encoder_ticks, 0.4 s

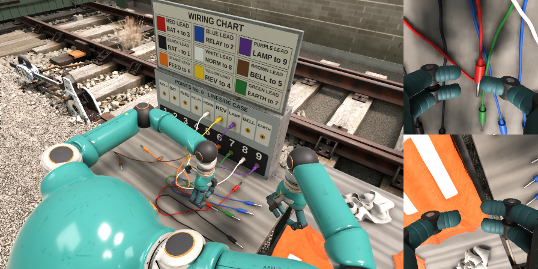R joints 109 102 -71 121 110 -93 -25, 398 -340 1003, 0 0 -100, 34 94 0, 21, tips 0 -19 130, 12 18 131, -12 19 130. L joints 111 29 -74 104 -88 90 98, 381 -59 890, -1 1 -100, 100 0 -1, 20, tips 0 19 129, 12 -18 131, -12 -18 130. Torso joints 415. Base. Camera -148 -447 1705, 63 48 -62, 61 -79 1
3288,3207,1236,3420,3298,992,1764,21,0,-19,130,12,18,131,-12,19,130,3308,2383,1203,3235,1042,3068,3168,20,0,19,129,12,-18,131,-12,-18,130,415,0,0,2048

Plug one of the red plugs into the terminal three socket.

3288,3207,1236,3421,3298,991,1764,20,0,-19,130,12,19,131,-12,19,131,3306,2368,1198,3190,1036,3065,3102,17,0,18,129,12,-17,131,-12,-17,131,415,0,0,2048
